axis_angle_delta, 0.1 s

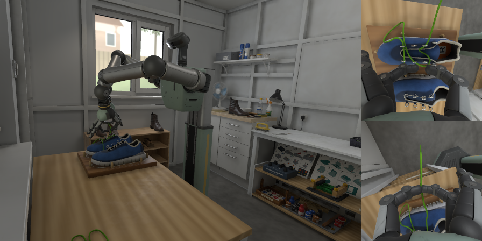R 480 -180 933, -12 -19 -97, -97 22 8, 0, tips 0 -8 129, 23 78 145, 0 4 130, -23 80 145. L 530 38 935, -21 -24 -95, -98 5 20, 11, tips 0 16 129, 23 -102 129, 0 -13 130, -23 -102 129. Base. Camera 821 1224 1216, -53 -83 -17, -85 53 5

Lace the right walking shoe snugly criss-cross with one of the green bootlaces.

right position: 0.0 0.0 0.0; rotation: -0.89 0.37 -0.26 0.1; thumb: 0.0 0.8 -0.5; index: 0.0 0.0 0.0; middle: 0.0 -1.3 -0.9; ring: 0.0 0.0 0.0
left position: -0.4 -0.8 -0.2; rotation: 0.84 0.53 0.06 8.9; gripper: 1.2; thumb: 0.0 0.0 0.0; index: 0.0 0.0 0.0; middle: 0.0 -0.1 0.0; ring: 0.0 -0.1 0.0
base: 0.0 0.0 0.0
